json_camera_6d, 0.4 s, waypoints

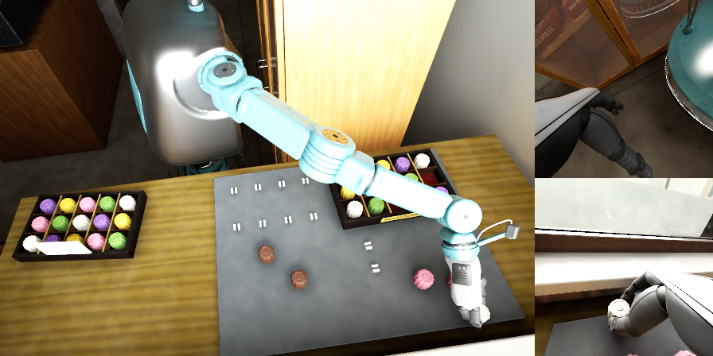R 442 277 713, 54 67 51, -45 74 -50, 19, tips 15 23 124, 15 71 125, 7 43 70. L -343 -193 1746, -25 67 70, -87 15 -46, 96, tips 15 12 123, 21 -106 124, 4 -106 125. Base. Camera 1642, -6 -58 -81
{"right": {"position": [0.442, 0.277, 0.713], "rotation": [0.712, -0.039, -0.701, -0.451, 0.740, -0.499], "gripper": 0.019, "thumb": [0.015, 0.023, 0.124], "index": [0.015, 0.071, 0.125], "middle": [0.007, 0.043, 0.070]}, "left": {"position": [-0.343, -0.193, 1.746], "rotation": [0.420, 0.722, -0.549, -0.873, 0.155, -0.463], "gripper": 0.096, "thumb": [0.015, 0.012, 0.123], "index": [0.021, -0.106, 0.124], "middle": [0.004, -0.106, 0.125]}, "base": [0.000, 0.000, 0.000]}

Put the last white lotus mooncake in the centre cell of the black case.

{"right": {"position": [0.427, 0.225, 0.699], "rotation": [0.766, -0.153, -0.625, -0.284, 0.790, -0.542], "gripper": 0.004, "thumb": [0.015, 0.028, 0.123], "index": [0.015, 0.066, 0.124], "middle": [0.007, 0.043, 0.067]}, "left": {"position": [-0.343, -0.193, 1.746], "rotation": [0.420, 0.722, -0.550, -0.873, 0.155, -0.463], "gripper": 0.096, "thumb": [0.015, 0.012, 0.123], "index": [0.021, -0.106, 0.124], "middle": [0.004, -0.106, 0.125]}, "base": [0.000, 0.000, 0.000]}
